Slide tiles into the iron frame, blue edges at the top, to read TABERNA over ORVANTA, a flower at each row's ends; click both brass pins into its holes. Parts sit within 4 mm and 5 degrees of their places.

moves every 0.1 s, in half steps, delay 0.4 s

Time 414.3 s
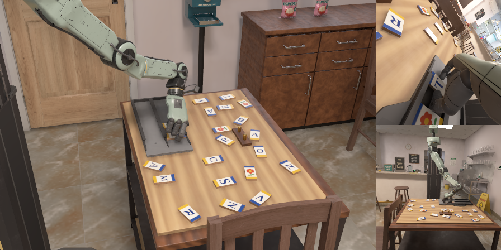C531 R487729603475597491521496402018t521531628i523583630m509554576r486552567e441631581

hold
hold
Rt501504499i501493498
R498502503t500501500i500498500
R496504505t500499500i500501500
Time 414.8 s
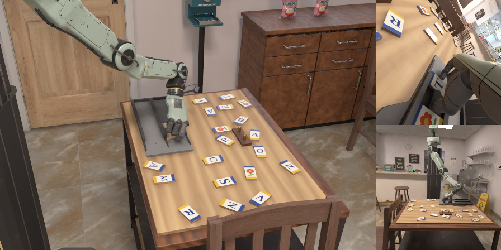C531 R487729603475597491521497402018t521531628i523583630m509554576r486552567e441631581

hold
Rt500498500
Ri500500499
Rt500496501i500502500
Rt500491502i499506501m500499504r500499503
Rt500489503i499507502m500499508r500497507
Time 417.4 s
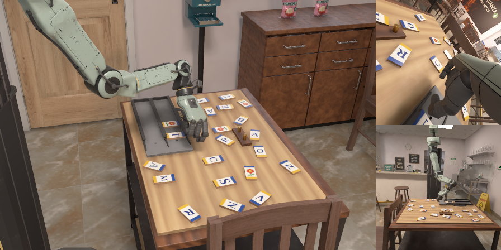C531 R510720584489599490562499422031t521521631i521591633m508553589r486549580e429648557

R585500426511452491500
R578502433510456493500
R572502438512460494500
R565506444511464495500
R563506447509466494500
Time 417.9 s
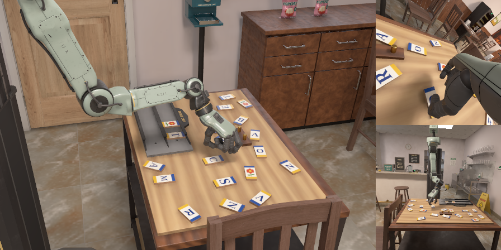C531 R535720563499600498592500460031t521521631i521591633m508553589r486549580e427652541

R553506454508472496500
R540506465507478497500
R522502479504488498500
R507500493
hold
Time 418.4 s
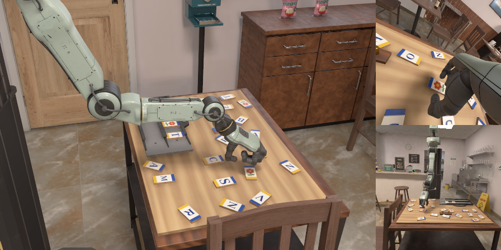C531 R553722549500600507600500492031t521521631i521591633m508553589r486549580e438649533

hold
hold
hold
R501500498
R500500497
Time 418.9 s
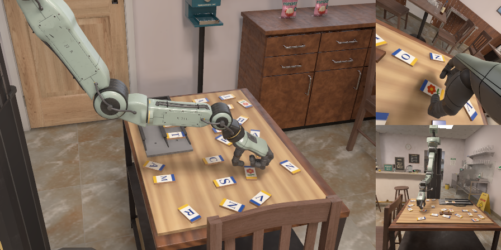C531 R556722546501600509600499498031t521521631i521591633m508553589r486549580e441647532

hold
hold
hold
R500518503501498498500
R500538503
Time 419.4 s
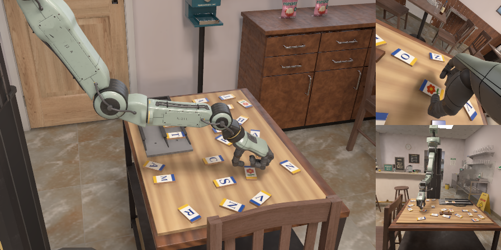C531 R556722546501600509600499498031t521521631i521591633m508553589r486549580e441648532

R499542502
R500534500498500499500
R500526500
R502518501
R500514500
Ri500501500
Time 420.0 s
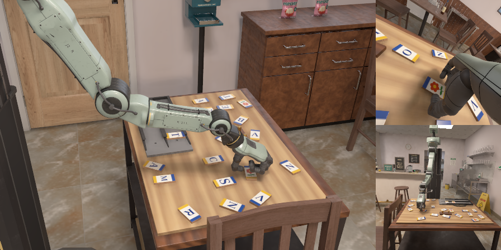C531 R556729546501600509600499499031t521521631i521591633m508553589r486549580e443647532

hold
hold
R497512500t500502499i500499498
Rt501505499i501496499
hold
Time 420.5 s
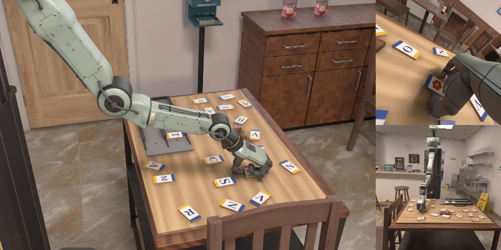C531 R556732546502600509600498499031t521522630i522590632m508553589r486549580e445645532

Ri501495500
Rt500504500i500495500
Ri500495500
Rt500504500i500495500
Rt500504501i500495501
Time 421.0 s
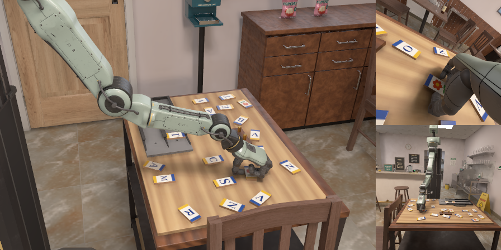C531 R556732546502600509600498499026t522525628i522587630m508553589r486549580e445646532

Rt500500501i500499500
Rt500502500i500498499m500500498r500500498
Rt501505499i501496498m500500496r500500496
Rt501505499i501495498
Rt501506499i501493498m500500496r500500496
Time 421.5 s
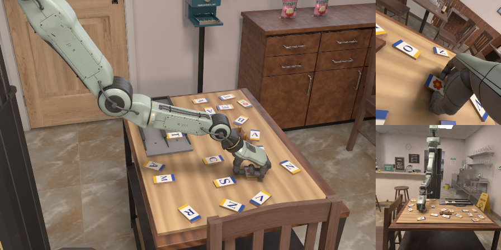C531 R556732546502600509600498499020t522528629i523581631m508553589r486549580e445646532

R498496499m500500496r500500497
R497486500m500500496r500500497
R500476500i501493498m500500496r500501497
R499468502
R489458505500506500500m500500496r500501497
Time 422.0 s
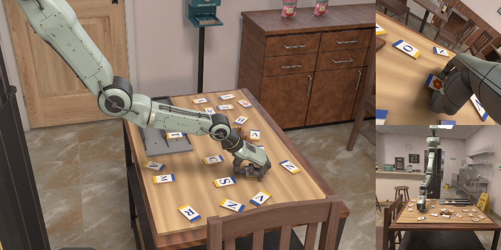C531 R556732546502600508600499499018t522530629i523581630m508553584r486549574e444646532

R473454510500512500500
R446466520500522500500t500505498m500501497r500501497
R422482530502534501500
R409492533500540500500
R408496535499542502500r500501499
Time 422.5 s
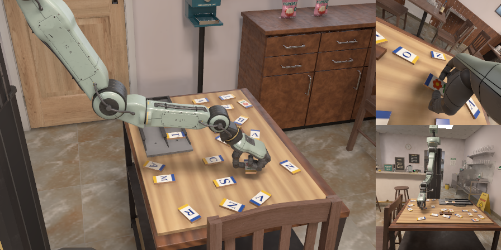C531 R553722547503600508600498494018t523530629i523581630m508553578r486550570e437649532

R405502535499542502500
R401502537500544500500
R396502538502546501500
R391502542500550503500
R387502544500552503500
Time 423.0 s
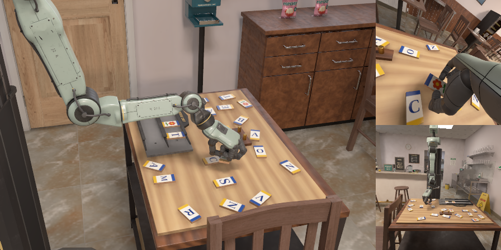C531 R529719556506600507591498459019t523530629i523581630m508554576r486551568e415656535

R384504545500552503500
R381504545500552503500
R383508546499552504500
R390514544499550504500
R412518533499540504500
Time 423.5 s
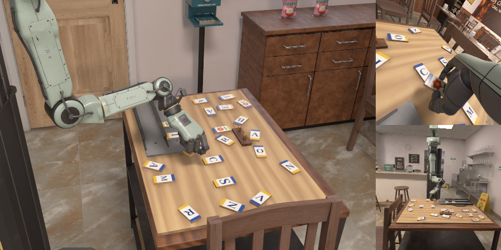C531 R502719566509599505565498424019t523530629i523581630m508554576r486551568e404658534

R439516523499526504500
R469510512502514504500
R489504505
hold
hold
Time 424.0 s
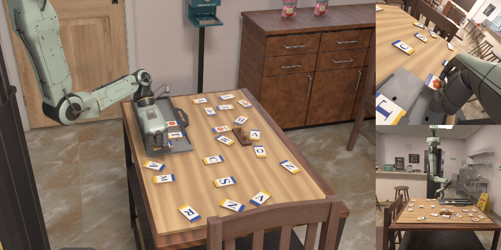C531 R473723577511599500526498403019t523530629i523581630m508554576r486551568e402658538

R500514503498500503500
R501526506
R501526506
R500518507502498501500
R498510513
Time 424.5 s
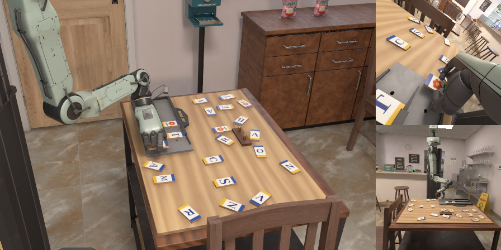C531 R472724578509600500524498403019t523530629i523581630m508554576r486551568e403657539

R495506521
R493504534
R489506546
R487506552500500500500
R486506554
